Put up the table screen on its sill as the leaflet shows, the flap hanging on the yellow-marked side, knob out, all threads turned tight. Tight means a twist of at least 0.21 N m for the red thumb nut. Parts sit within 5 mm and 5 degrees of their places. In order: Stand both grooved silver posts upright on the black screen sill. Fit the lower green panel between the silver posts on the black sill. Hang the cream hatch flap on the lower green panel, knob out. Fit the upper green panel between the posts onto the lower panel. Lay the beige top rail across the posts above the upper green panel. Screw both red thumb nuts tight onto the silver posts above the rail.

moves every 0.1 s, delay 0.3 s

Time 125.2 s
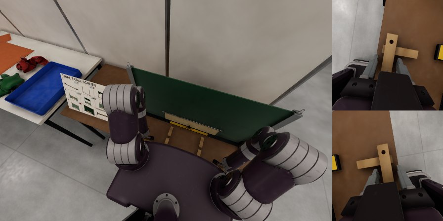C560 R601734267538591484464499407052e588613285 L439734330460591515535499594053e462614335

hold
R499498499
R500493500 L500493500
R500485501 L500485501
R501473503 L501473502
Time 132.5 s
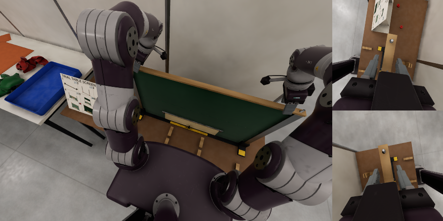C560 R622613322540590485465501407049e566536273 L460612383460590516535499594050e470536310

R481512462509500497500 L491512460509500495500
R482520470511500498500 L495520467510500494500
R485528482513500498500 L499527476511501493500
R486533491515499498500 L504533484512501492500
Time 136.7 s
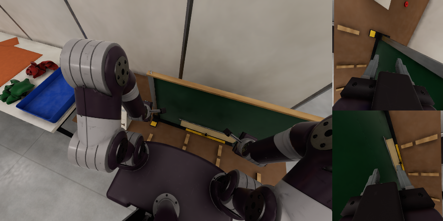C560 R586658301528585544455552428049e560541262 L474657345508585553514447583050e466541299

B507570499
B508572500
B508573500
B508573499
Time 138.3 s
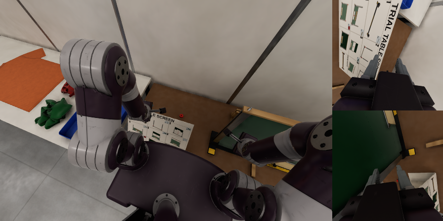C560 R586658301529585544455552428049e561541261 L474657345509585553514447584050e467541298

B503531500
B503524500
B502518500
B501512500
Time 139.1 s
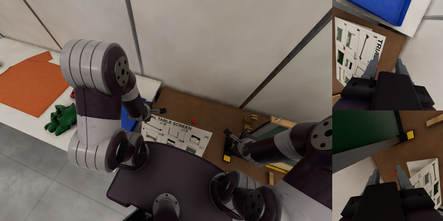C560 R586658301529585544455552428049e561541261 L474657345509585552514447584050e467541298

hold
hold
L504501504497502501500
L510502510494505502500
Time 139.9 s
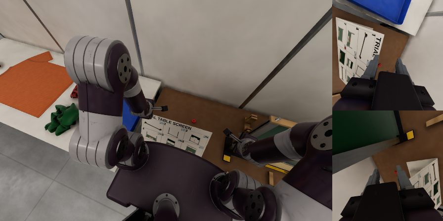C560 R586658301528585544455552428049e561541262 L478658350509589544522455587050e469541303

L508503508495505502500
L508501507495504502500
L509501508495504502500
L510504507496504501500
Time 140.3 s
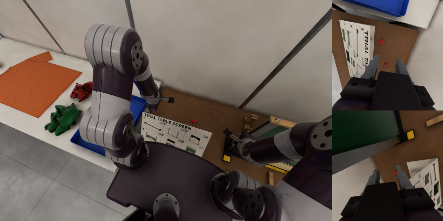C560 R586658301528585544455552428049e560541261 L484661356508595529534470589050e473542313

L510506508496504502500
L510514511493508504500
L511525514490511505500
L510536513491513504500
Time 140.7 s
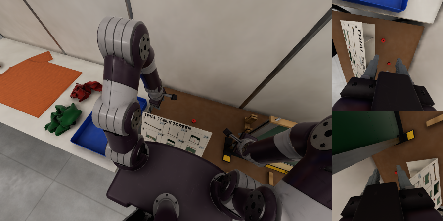C560 R586658301528585544455552428049e560541261 L488662360507597521540478589050e476543320

L507544510493513503500
L503548506495512503500
L501549504496511502500
L501550502497510501500
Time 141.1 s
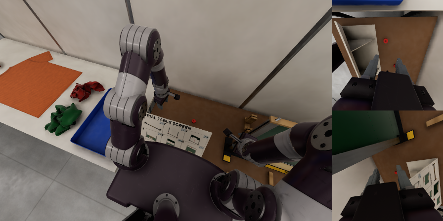C560 R586658301528585544455552428049e560541261 L492675365503600508555491583050e480552331

L500550502498509501500
L500550501500507501500
L500550500500506500500
L500548500501505500500
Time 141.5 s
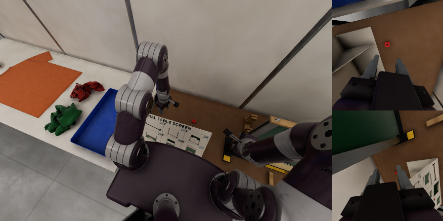C560 R586658301528585544455552428049e560541261 L493699367500600500569500572050e487575347

L499544500501504500500
L499534499
L499521499501501499500
L500509500
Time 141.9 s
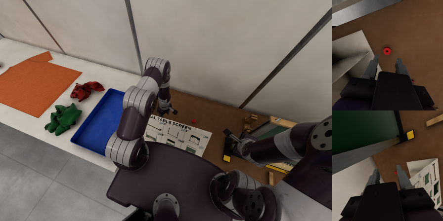C560 R586658301528585544455552428049e560541261 L493721367499600499574501567050e489595352

L500502499
hold
hold
hold
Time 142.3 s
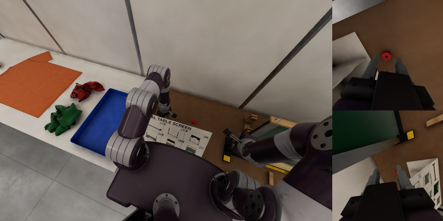C560 R586658301528585544455552428049e560541261 L493727367500600500575500566050e489601353

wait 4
L499507498
L499515497501501500500
L499518496
L500517497
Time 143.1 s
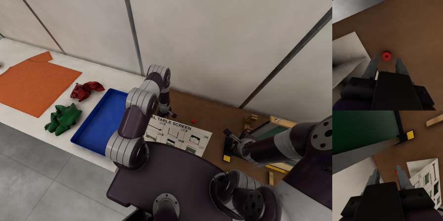C560 R586658301528585544455552428049e560541261 L493728367500600500575500566050e489602353

L500513498
L500507499
hold
hold
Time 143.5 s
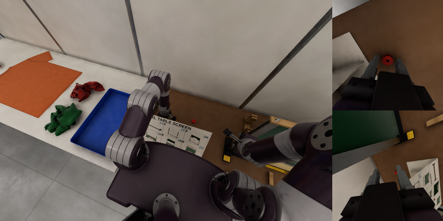C560 R586658301528585544455552428049e560541261 L493735366500600501576500566050e489609353

hold
L500500500500500500460
L500500500500500500460
L500499499500500500461
hold
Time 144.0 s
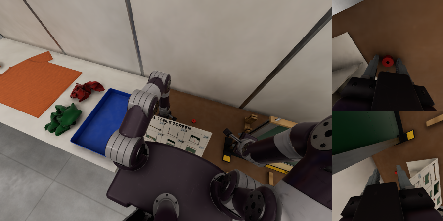C560 R586658301528585544455552428049e560541261 L493736366500600501576500566039e489610353

L499496499
L499490499
L500482500
L500472500
L500471499
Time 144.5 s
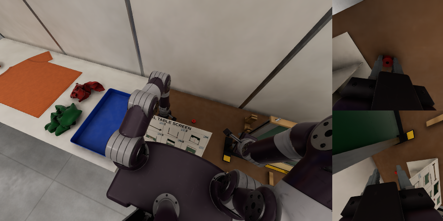C560 R586658301528585544455552428049e560541261 L493735366500600501576500566029e489608353

L499477498
L499487498
hold
L500498500
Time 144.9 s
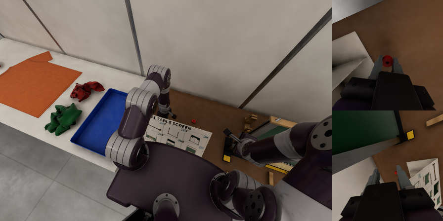C560 R586658301528585544455552428049e560541261 L493725366500600501576499566029e489598352

hold
hold
R496499501499498500500 L500492499
R491499505498496500500e498498505 L500483499501500500500
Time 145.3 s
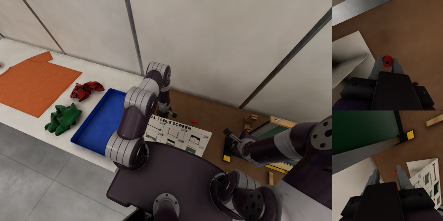C560 R586658301528585544455552428049e560541261 L493722366500600500576500566029e489596352

R483500511497493501500e497498510 L499470500e500489497
R476500516496489502500 L499458500501500499500
R473500518495487502500 L500450500502500499500
R471500519495487502500 L500447499502500499500
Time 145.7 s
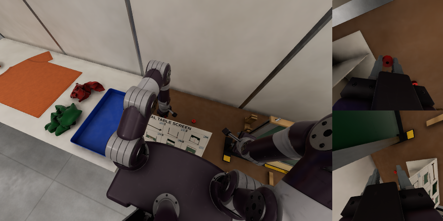C560 R584659302527586543457551426049e560541262 L493719366500600501575499566029e489593351

R470500520495486502500 L500447499
R470499520495486502500 L500447499501500500500
R470499520495486503500 L500446500501499500500
R470499520495486503500 L499447499501499500500
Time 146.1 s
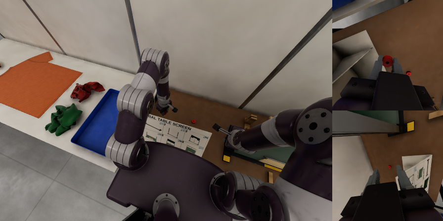C560 R572660311517590540471543415049e556541268 L493697366502600505575496565029e486570343

R472498522495487502500 L497448499501499499500
R474498522495488502500 L495452499502499499500
R481499519496492502500 L492464499502498500500
R489498515497496501500 L490477498501497500500
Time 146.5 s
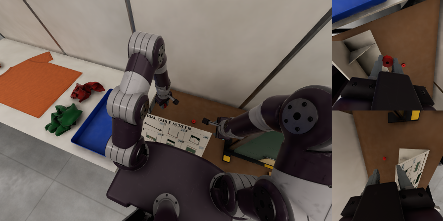C560 R560660320507593535489535407049e553541275 L493674366502600508575494566029e481553331

R492498513497497501500 L491482499501497500500
R492498514498497501500 L491483499501497500500
R493499515497497501500 L487482498502495500500
R494500524495498500500 L475478496504492500500
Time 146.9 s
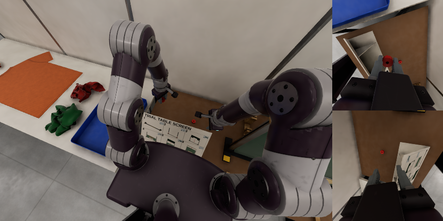C560 R553660327502596529498529404049e552541284 L489660366503599510572491568029e477545322

R496501534493499499500 L464473495505488500500
R498502540493500499500 L457472495505486500500
R499502540493500500500 L454473495506485500500
R500503540493500500500 L454474495506484500500
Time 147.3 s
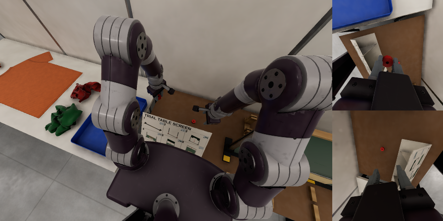C560 R551661337500597522501522403049e551543292 L481652365502599515566487574029e470539313

R500505539493500500500 L456475494505485501500
R500514531493500500500 L464479495504488501500
R500525521494500500500 L474485497503491501500
R500538510495500500500 L486492498502495501500
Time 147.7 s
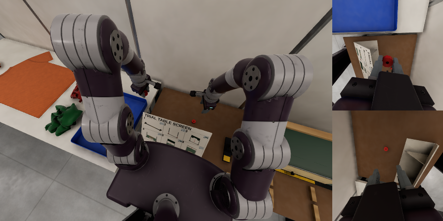C560 R551663354501599511501511401049e551553304 L462640364499597524547479586029e463533300

R501548502496500500500
R501552498 L500498499
R501552498500500500500
R500552498
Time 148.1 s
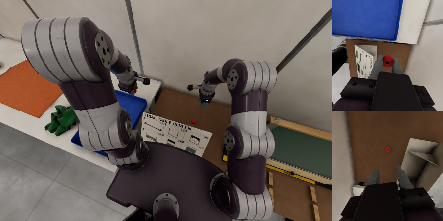C560 R551676362501600500501500400049e551569315 L452635362496596528538476589029e461532296

R500553498
R500553498
R500552498
R500550498
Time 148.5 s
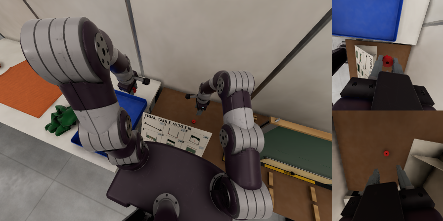C560 R551699362501600498501498400049e551586323 L452635363496596528538476589029e461532296

R500546498
R500533499
R500520499
R500509499
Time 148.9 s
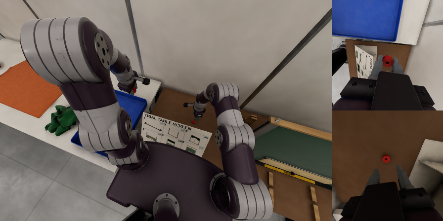C560 R551721361501600498501498400049e551605326 L452635363496596528538476589029e461532296

hold
hold
hold
hold
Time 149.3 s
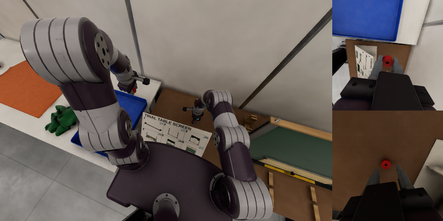C560 R551729361501600499501499400049e551611326 L452635362496596528538476589029e461532296

hold
R501498498 L501499498
hold
L501499498
hold
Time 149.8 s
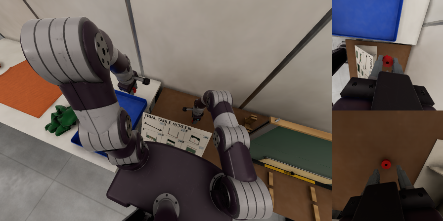C560 R551729361501600499501499400049e551610326 L452635363496596528538476589029e461532296

hold
R502507500500500501500
R503515502
R504519502500501500500
R503518501500501500500
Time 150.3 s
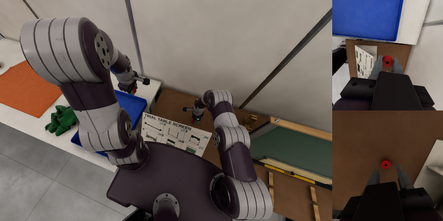C560 R551730361500600499501499400049e551611326 L452635362496596528538476589029e461532296

R502513500
R501507500
R501503499
hold
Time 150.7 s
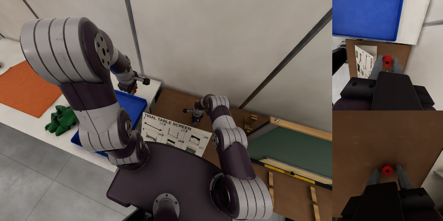C560 R552737362500600498500498400049e552620325 L452635362496596528538476589029e461532296

hold
hold
R500499499500500500460
R500499499500500500460
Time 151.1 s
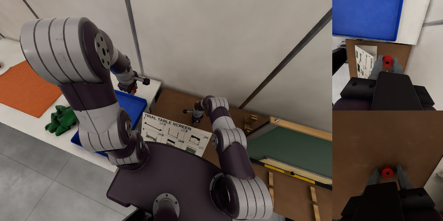C560 R553738362500600499500499400049e552621325 L452635362496596528538476589029e461532296

R500499499500500500469
hold
R500498499
R500492499
R500484499
R501470499
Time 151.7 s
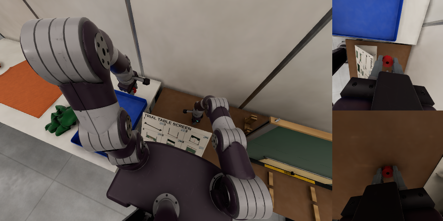C560 R552738362500600498500498400030e552621325 L452635362496596528538476589029e461532296

R501458499
R500451499
R500448499
R501447499
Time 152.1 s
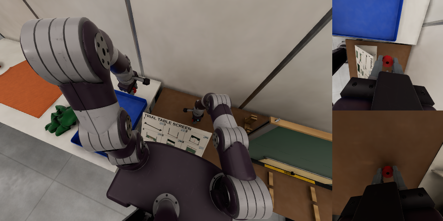C560 R553729362500600499500499400030e552609326 L452635362496596528538476589029e461532296

R501447499
R501447498
R500447498
R500447499
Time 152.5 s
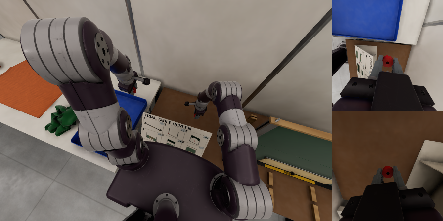C560 R553707363500600499500499400030e552588323 L452635362496596528538476589029e461532296

R500447498500500500500
R501447496501500500500
R501448493502499500500
R501449490504499500500
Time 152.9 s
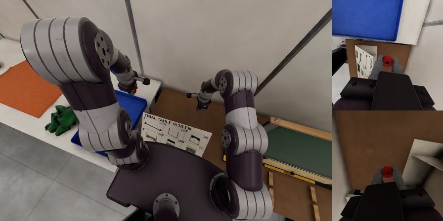C560 R552685363500600499500499400030e552571316 L452635362496596528538476589029e461532296

R500449487506500500500
R500450484508500500500
R500451482508500500500
R501453482508500500500
